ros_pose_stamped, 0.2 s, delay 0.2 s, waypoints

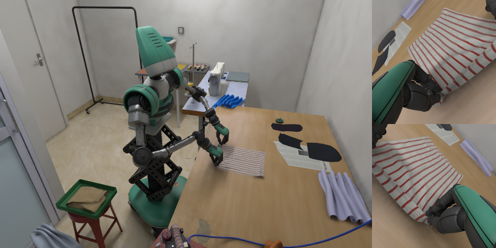R 459 -132 834, 0 1 -100, 96 29 1, 0, tips 14 41 124, 23 49 125, 4 52 125, -13 47 122, -27 49 110. L 454 71 834, 0 -1 -100, -98 19 0, 0, tips 13 -38 124, 21 -50 126, 4 -51 126, -13 -47 122, -28 -49 109. Base. Camera 658 -1200 1731, -29 81 -51, 94 33 -1
right_pose: {position: {x: 0.4590, y: -0.1320, z: 0.8343}, orientation: {x: -0.596, y: -0.803, z: -0.005, w: 0.001}}
right_gripper: {position: 0.0000}
right_thumb: {thumb_x: 0.0138, thumb_y: 0.0412, thumb_z: 0.1241}
right_index: {index_x: 0.0234, index_y: 0.0493, index_z: 0.1254}
right_middle: {middle_x: 0.0045, middle_y: 0.0516, middle_z: 0.1252}
right_ring: {ring_x: -0.0126, ring_y: 0.0469, ring_z: 0.1218}
right_little: {little_x: -0.0271, little_y: 0.0494, little_z: 0.1096}
left_pose: {position: {x: 0.4537, y: 0.0705, z: 0.8339}, orientation: {x: 0.636, y: -0.772, z: 0.004, w: 0.006}}
left_gripper: {position: 0.0000}
left_thumb: {thumb_x: 0.0126, thumb_y: -0.0381, thumb_z: 0.1243}
left_index: {index_x: 0.0206, index_y: -0.0501, index_z: 0.1256}
left_middle: {middle_x: 0.0041, middle_y: -0.0509, middle_z: 0.1257}
left_ring: {ring_x: -0.0127, ring_y: -0.0469, ring_z: 0.1218}
left_little: {little_x: -0.0277, little_y: -0.0488, little_z: 0.1093}
base: {forward: 0.0000, left: 0.0000, turn_left: 0.000}

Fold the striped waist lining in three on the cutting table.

right_pose: {position: {x: 0.4760, y: -0.1328, z: 0.8575}, orientation: {x: -0.596, y: -0.803, z: -0.004, w: 0.001}}
right_thumb: {thumb_x: 0.0185, thumb_y: 0.0697, thumb_z: 0.1099}
right_index: {index_x: 0.0188, index_y: 0.0331, index_z: 0.1179}
right_middle: {middle_x: 0.0043, middle_y: 0.0437, middle_z: 0.1210}
right_ring: {ring_x: -0.0126, ring_y: 0.0468, ring_z: 0.1218}
right_little: {little_x: -0.0271, little_y: 0.0497, little_z: 0.1096}
left_pose: {position: {x: 0.4724, y: 0.0737, z: 0.8567}, orientation: {x: 0.636, y: -0.772, z: 0.007, w: 0.002}}
left_thumb: {thumb_x: 0.0186, thumb_y: -0.0679, thumb_z: 0.1109}
left_index: {index_x: 0.0193, index_y: -0.0328, index_z: 0.1176}
left_middle: {middle_x: 0.0049, middle_y: -0.0429, middle_z: 0.1216}
left_ring: {ring_x: -0.0126, ring_y: -0.0476, ring_z: 0.1217}
left_little: {little_x: -0.0271, little_y: -0.0495, little_z: 0.1092}
base: {forward: -0.0007, left: 0.0000, turn_left: 0.000}
